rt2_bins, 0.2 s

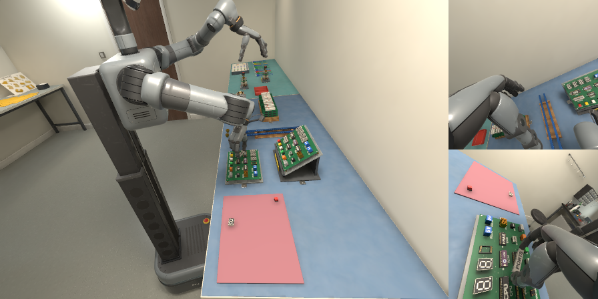R 412 -61 922, -1 0 -100, -77 -64 1, 31, tips 17 14 124, 26 78 125, 6 44 70, -13 41 62. L 552 95 1322, 0 0 -100, -100 0 0, 96, tips 17 13 122, 29 -106 123, 6 -107 125, -18 -107 121. Base. Camera 221 -877 1509, 11 82 -56, 97 -22 -12

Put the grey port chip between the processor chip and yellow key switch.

0 127 148 125 127 127 172 212 128 128 128 128 128 128 128 128 128 128 128 128 128 128 128 128 128 128 0 128 128 128 128 128 128 128 128 128 128 128 128 128 128 128
